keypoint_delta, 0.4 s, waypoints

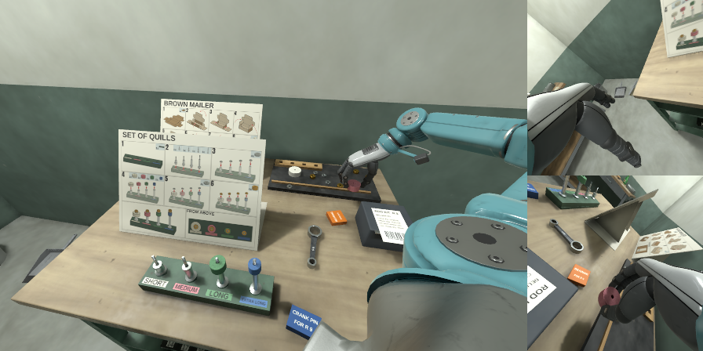R 290 393 491, 1 100 0, -98 1 18, 33, tips 15 23 124, 24 71 125, 6 71 125. L -465 309 37, 0 100 0, 72 0 -70, 96, tips 15 12 123, 21 -106 124, 4 -106 125. Base. Head -46 36. Camera 1309, 0 59 81, 100 0 0

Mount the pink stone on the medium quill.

R404477427482501517512500479t501515496i499493498m500491497 L500500500 B500500500 E501500
